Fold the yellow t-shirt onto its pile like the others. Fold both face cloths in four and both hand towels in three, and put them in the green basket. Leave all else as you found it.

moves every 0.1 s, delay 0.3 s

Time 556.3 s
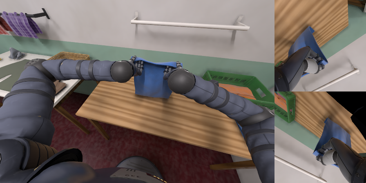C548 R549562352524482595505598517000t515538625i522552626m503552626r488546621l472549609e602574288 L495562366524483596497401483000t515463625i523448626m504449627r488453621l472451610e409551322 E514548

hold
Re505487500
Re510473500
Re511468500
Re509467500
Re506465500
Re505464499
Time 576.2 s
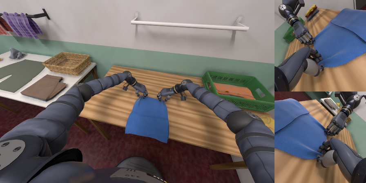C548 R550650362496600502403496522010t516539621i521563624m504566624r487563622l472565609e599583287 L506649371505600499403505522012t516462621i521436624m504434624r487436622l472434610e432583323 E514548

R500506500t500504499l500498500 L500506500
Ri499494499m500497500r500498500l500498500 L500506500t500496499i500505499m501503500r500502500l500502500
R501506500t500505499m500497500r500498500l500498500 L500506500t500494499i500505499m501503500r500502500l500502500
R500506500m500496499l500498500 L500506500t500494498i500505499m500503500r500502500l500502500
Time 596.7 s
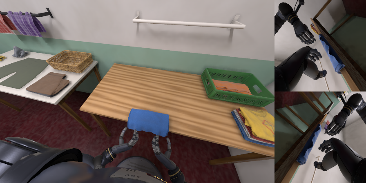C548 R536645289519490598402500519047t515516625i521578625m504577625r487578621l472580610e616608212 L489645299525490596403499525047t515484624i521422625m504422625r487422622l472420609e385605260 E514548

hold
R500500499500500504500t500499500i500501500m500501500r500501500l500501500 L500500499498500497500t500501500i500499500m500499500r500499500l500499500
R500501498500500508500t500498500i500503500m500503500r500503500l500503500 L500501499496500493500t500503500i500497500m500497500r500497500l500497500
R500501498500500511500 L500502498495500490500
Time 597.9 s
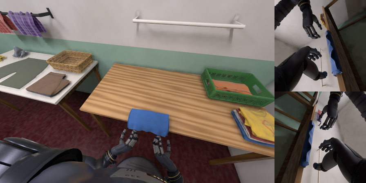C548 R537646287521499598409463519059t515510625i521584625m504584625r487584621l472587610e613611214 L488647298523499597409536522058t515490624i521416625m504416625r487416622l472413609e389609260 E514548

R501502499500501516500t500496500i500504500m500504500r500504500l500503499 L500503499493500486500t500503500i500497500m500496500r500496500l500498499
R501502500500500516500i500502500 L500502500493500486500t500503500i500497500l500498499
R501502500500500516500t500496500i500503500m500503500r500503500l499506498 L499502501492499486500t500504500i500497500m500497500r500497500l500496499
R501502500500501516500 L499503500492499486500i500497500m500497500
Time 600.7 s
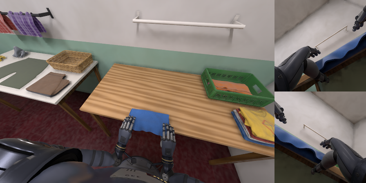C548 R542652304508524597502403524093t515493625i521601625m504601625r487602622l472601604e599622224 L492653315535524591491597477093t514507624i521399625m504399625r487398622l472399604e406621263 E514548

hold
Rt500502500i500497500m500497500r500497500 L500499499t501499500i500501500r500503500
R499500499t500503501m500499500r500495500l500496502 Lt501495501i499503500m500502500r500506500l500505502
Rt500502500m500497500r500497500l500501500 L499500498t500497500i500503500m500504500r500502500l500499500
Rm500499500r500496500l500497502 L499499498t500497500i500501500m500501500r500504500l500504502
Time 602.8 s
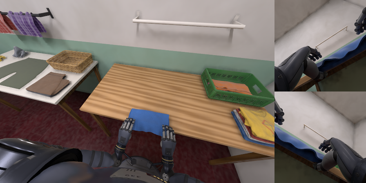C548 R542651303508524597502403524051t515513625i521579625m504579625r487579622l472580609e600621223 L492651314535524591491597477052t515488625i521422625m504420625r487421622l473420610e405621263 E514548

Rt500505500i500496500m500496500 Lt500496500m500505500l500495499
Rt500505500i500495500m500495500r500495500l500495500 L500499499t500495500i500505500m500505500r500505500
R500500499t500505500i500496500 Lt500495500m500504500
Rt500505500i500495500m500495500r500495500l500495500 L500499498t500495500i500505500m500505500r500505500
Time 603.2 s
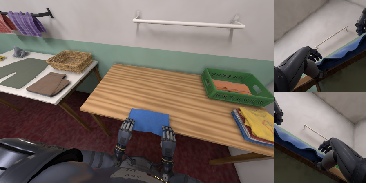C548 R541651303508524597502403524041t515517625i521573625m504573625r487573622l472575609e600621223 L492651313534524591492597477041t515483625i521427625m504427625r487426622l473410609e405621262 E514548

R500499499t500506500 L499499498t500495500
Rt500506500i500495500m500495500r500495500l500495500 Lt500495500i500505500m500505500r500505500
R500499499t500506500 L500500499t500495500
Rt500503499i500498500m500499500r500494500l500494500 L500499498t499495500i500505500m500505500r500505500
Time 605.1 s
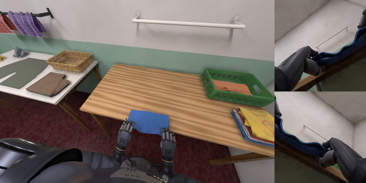C548 R541650302508524597502403524009t516535623i521560625m504560625r487556622l472557609e600621223 L491650311534524591492597477011t515467624i522440626m504441625r487445622l472410609e404621261 E514548

hold
hold
R501500499
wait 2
R500500500
hold
R500497500 L500497500
R500490500 L500491500
R501482502 L500483502499501500500
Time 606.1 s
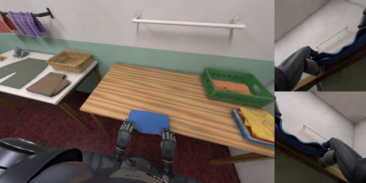C548 R541650302508524597502403524009t516535623i521560625m504560625r487556622l472557609e600621223 L492650311534524591492597477011t515467624i522440626m504441625r487445622l472410609e404621261 E514548

R502476504499500500500 L500476505499501501500
R502472506498500500500 L501472509498500501500
R502472509497500500500 L503472512497500501500
R503472512496500501500 L504472515497500501500e492491511
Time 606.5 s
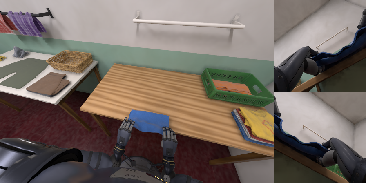C548 R542643303508525596502403525009t516536623i521560625m504560625r487556622l472557609e604619222 L492643312535525590491597477011t515467624i522440626m504442625r488446622l472410609e401618262 E514548

R503473514497500501500 L503473517497500501500e493492512
R503474515497500500500 L504474517497500501500e495493510
R504474515497500500500 L504474516497500501500e496493510
R504474515497500501500 L504474516497500501500
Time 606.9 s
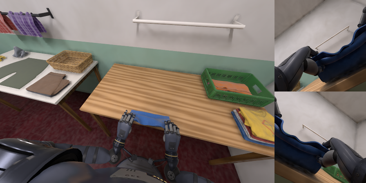C548 R543631308508530595503405530009t516536623i521560625m504560625r487556622l472557609e608615223 L493631319534530589489595472010t516467624i522440626m504442625r488446622l472410609e397615266 E514548

R504474516497500501500 L504474517497500501500
R504474518497500500500 L504474518497500501500
R505475519496500500500e507494514 L504475518497500502500
R505475519496500500500e506493515 L504476518497500502500
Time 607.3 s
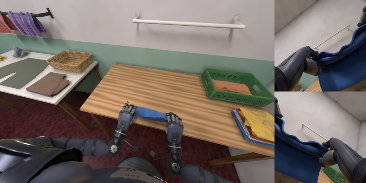C548 R544620315508535593503406535009t516535623i521560625m504560625r487556622l472557609e611613226 L495620326533535587488594467010t516467624i522440626m504442625r488446622l472410609e396612271 E514548

R505475519497500500500e504494514 L505475519497500501500
R505476518497500501500e504494514 L505475519497500501500
R505476518496500501500 L505475518497500501500
R505475519496500500500 L505476518497500501500
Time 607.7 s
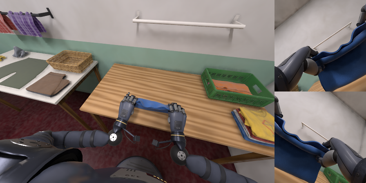C548 R546609323508540591503408540009t516535623i521559625m504560625r487556622l472557609e614610232 L497609335533540585485591462010t516466624i522440626m504442625r488446622l472410609e396610276 E514548

R504476519497500500500 L504476519497500501500
R504476519497500501500 L504476520496500501500e506491521
R505476520496500501500 L504476519496500502500e507490523
R505476520496500500500 L504476519496500502500e508490522
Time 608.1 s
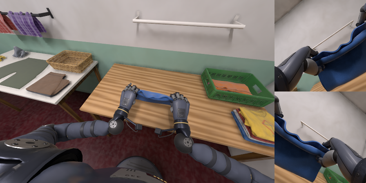C548 R548598332508545589503411545009t516535623i521559624m504559624r487556622l472557609e615607239 L499598343532545583484589458010t515466624i522440626m504442625r488446622l472410609e399608283 E514548

R505476519496500500500 L505476520496500501500e509490522
R504479516496500501500 L504479517497500501500e508490519
R503486512 L503485512498500501500
R502492507499500500500 L501492506
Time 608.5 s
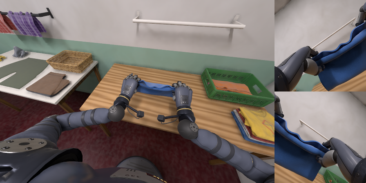C548 R550588341507551586504414551009t516535623i521559624m504559624r487556622l472557609e615603249 L501588352531551580482586452009t515466624i522440626m504442625r488446622l472410609e402604294 E514548

R501496502 L500496502
hold
L500500500
hold
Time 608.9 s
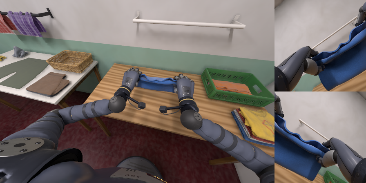C548 R551584344507553584504415553009t516535623i521559624m504559624r487556622l472557609e615601253 L501584355530553579481585450009t515465624i522441626m504441625r488446622l472410609e404602297 E514548

hold
hold
hold
hold
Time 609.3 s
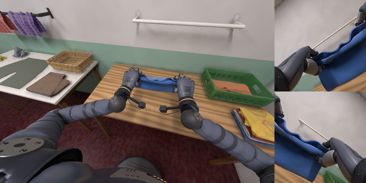C548 R551584344507553584504415553009t516535623i521559624m504559624r487556622l472557609e615601253 L501584355530553579481585451009t515465624i522441626m504441625r488446622l472410609e404602297 E514548

hold
hold
hold
hold
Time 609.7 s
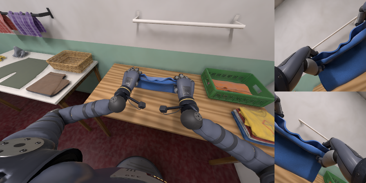C548 R551584344507553584504415553009t516535623i521559624m504559624r487556622l472557609e615601253 L501584355530553579481585451009t515465624i522441626m504441625r488446622l472410609e404602297 E514548

hold
hold
hold
hold
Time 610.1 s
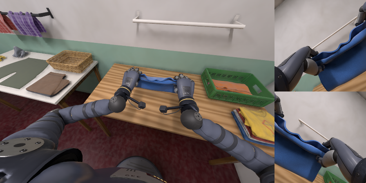C548 R551584344507553584504415553009t516535623i521559624m504559624r487556622l472557609e615601253 L501584355530553579481585451009t515465624i522441626m504441625r488446622l472410609e404602297 E514548

hold
hold
hold
hold
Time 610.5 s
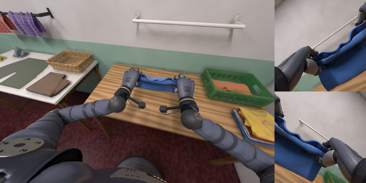C548 R551584344507553584504415553009t516535623i521559624m504559624r487556622l472557609e615601253 L501584355530553579481585451009t515465624i522441626m504441625r488446622l472410609e404602297 E514548

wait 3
B500500499
B500500495
B500500488
B501500480
B502500472
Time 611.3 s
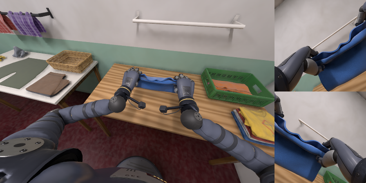C548 R551584344507553584504415553009t516535623i521559624m504559624r487556622l472557609e616601253 L501584355530553579481585451009t515465624i522441626m504441625r488446622l472410609e404602297 E514548

B502500465
R501500500 L501500500 B502500459
B502500453
R501499499 B503500446
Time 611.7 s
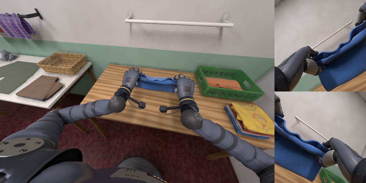C548 R551584344507553584504415553009t516535623i521559624m504559624r487556622l472557609e615601253 L501584355530553579481585451009t516465624i522441626m504441625r488446622l472410609e404602297 E514548

R501500499 B503500440
Ri499495499 L501500500 B503500435
B504500431
B504500427
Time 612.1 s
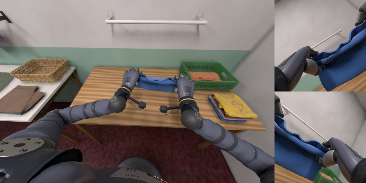C548 R551584344507553584504415553009t515535623i521559624m504559624r487556622l472557609e616601252 L502584355530553579481585451009t516465624i522441626m504441625r488446622l472410609e404602297 E514548

B504500424
R501499499i500494498 B504500422
R501499499l500499500 B504500420
B504500418
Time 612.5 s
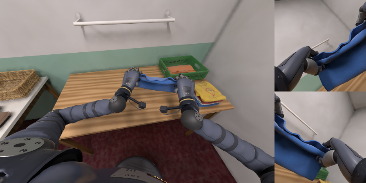C548 R551584344507553584504415553009t515535623i521559625m504559624r487556622l472557609e616601252 L502584355530553579481585450009t517465624i522441626m504441625r488446622l472410609e404602297 E514548

R500500500500501500500 B504500418
B504500418
L500500500 B504500420
B504500421
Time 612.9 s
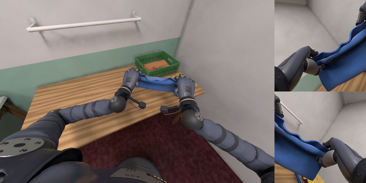C548 R551584344508553584505415553009t514535623i521559625m504559624r487556622l472557609e616601252 L502584355530553579481585450009t518465624i521441626m504441625r488446622l472410609e404602297 E514548

B504500424
B504500427
B504500432
B504500436
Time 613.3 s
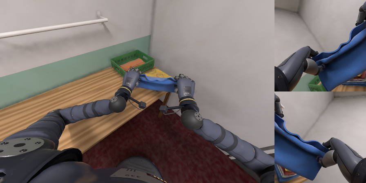C548 R551584344508553584505415553009t514535623i521559625m504559624r487556622l472556609e615601252 L502584355530553579481585450009t518465624i521441626m504441625r488446622l472410609e404602297 E514548

B503500441
B503500447
R499499499 L499499499 B503500453
B502500460
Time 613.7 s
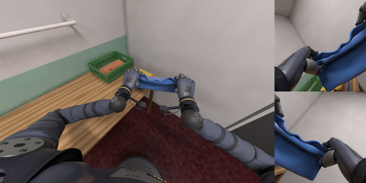C548 R551584344508553584505415553009t514536623i521559625m504559625r487556622l472556609e615601252 L502584355530553579481585450008t519465624i521441626m504441625r488446622l472410609e404602297 E514548

B501500467
B501500475
R499500500 B501500482
R499500501500499500500 L498500500 B501500489
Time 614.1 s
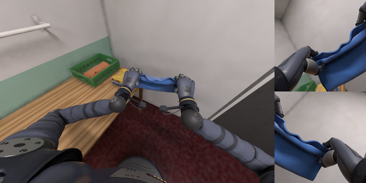C548 R551584344508553584505415553009t514536623i521559625m504559625r487556622l472556609e615601253 L502584355530553579481585450008t519465624i521441626m504441625r488446622l472410609e404602297 E514548

Rm500497499 B502500496
B507500500
B517500501
B527500500
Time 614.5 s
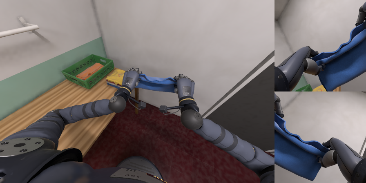C548 R551584344507553584504415553009t514536623i521559625m504559625r487556622l472556609e615601253 L501584355530553579481585450008t519465624i521441626m504441625r488446622l472410609e404602297 E514548

B537500498
B546500498
B553500498
B558500498
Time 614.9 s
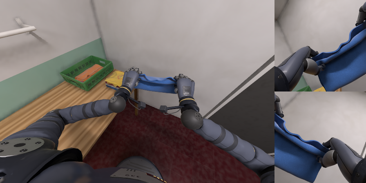C548 R551584344507553585504415553008t514536623i521559625m504559625r487556622l472556609e616601253 L501584355530553579481585451008t519465624i521441626m504441625r488446622l472410609e404602298 E514548

B562500498
B565500498
B566500498
R500500500 B566500498
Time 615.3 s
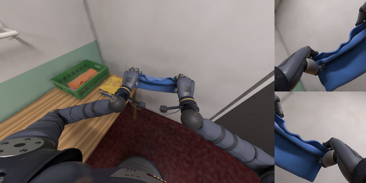C548 R551584344507553584504415553008t514536623i521559625m504559625r487556622l472556609e616601253 L501584355530553579481585451008t519465624i521441626m504441625r488446622l472410609e404602298 E514548

B563500499
B558500499
B552500499
B545500499
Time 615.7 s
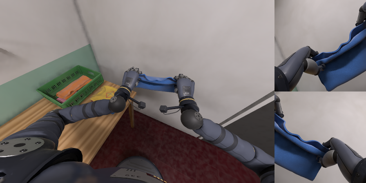C548 R551584344507553584504415553008t514536623i521559625m504559625r487556622l472556609e615601252 L501584355530553579481585450008t519465624i521441626m504441625r488446622l472410609e404602297 E514548

B537500499
B527500499
B517500500
hold
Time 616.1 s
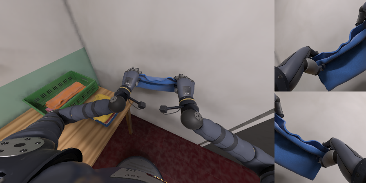C548 R551584344507553584504415553008t514536623i521559625m504559625r487556622l472556609e615601252 L501584355530553579481585450008t519465624i521441626m504441625r488446622l472410609e404602297 E514548

B501500506
B500500514
B501500524
R499501502 L499501502 B502500533
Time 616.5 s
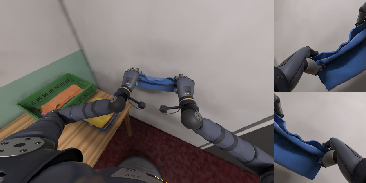C548 R551584344507553584504415553008t514536623i521559625m504559625r487556622l472556609e615601253 L501584355530553579481585450008t519465624i521441626m504441625r488446622l472410609e404602297 E514548

B503500541
Rt502509497 L498500500 B503500548
R499499499 B503500555
B504500561
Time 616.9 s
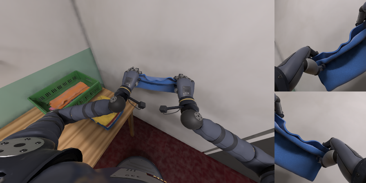C548 R551584344507553584504415553008t514536623i521559625m504559625r487556622l472556609e615601253 L501584355530553579481585450008t519465624i521441626m504441625r488446622l472410609e404602297 E514548

B504500566
R499500501 B505500571
B505500575
B505500578
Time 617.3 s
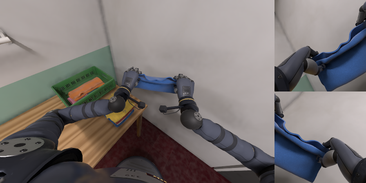C548 R551584344507553584504415553008t514536623i521559625m504559625r487556622l472556609e615601253 L501584355530553579481585450008t518465624i521441626m504441625r488446622l472410609e403602297 E514548

L499499499m500503499 B505500579
L499499499 B505500579
B505500579
B505500578
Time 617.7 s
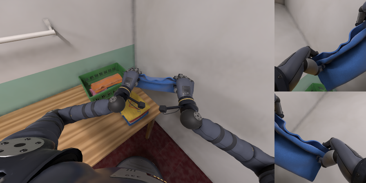C548 R550584344507553584504415553008t515536623i521559625m504559625r487556622l472556609e615601253 L501584355530553579481585450008t517465624i521441626m504441625r488446622l472410609e403601297 E514548

B505500575
B505500571
B505500566
B504500560
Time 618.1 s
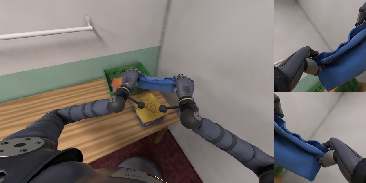C548 R550584344507553584504415553008t515536623i521559625m504559625r487556622l472556609e615601253 L501584355531553579481585450008t516465624i522441626m504441625r488446622l472410609e403601297 E514548

B503500553
R501500499 B503500546
L501500499 B503500538
B502500530
